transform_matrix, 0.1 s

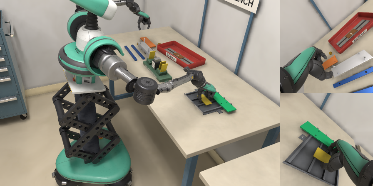R 569 -395 876, 3 0 -100, 100 0 3, 24, tips 15 20 125, 15 74 125, 6 45 63, -10 42 56, -22 41 51. L 524 345 1026, 0 -1 -100, -100 0 0, 34, tips 15 -13 125, 15 -80 125, 6 -44 74, -10 -40 66, -21 -40 60. Base. Camera -258 -1314 1750, 34 74 -58, 92 -40 2
right matrix: -0.001 1.000 0.031 0.569 1.000 0.001 -0.001 -0.395 -0.001 0.031 -1.000 0.876; gripper: 0.024; thumb: 0.015 0.020 0.125; index: 0.015 0.074 0.125; middle: 0.006 0.045 0.063; ring: -0.010 0.042 0.056; little: -0.022 0.041 0.051
left matrix: -0.001 -1.000 0.001 0.524 -1.000 0.001 -0.005 0.345 0.005 -0.001 -1.000 1.026; gripper: 0.034; thumb: 0.015 -0.013 0.125; index: 0.015 -0.080 0.125; middle: 0.006 -0.044 0.074; ring: -0.010 -0.040 0.066; little: -0.021 -0.040 0.060
base: 0.000 0.000 0.000

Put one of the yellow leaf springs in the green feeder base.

right matrix: -0.001 1.000 0.031 0.568 1.000 0.001 -0.001 -0.395 -0.001 0.031 -1.000 0.889; gripper: 0.027; thumb: 0.015 0.017 0.125; index: 0.015 0.077 0.125; ring: -0.010 0.042 0.057; little: -0.021 0.041 0.051
left thumb: 0.015 -0.012 0.125; middle: 0.006 -0.043 0.073; ring: -0.010 -0.041 0.066; little: -0.021 -0.040 0.059
